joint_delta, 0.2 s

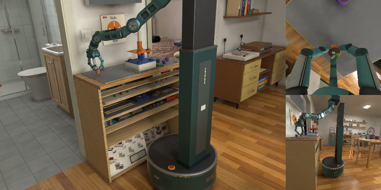R joints -42 44 39 -19 -50 -158, 522 351 879, -1 -12 -99, -90 -44 6, 33, tips 0 -22 152, 24 14 152, -21 12 152. Torso joints 769. Base. Camera -976 1150 1307, 72 -59 -37, -65 -76 -4

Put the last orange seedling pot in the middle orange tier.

R507471616508409487485t500509497i490494496m511494495 B500500500
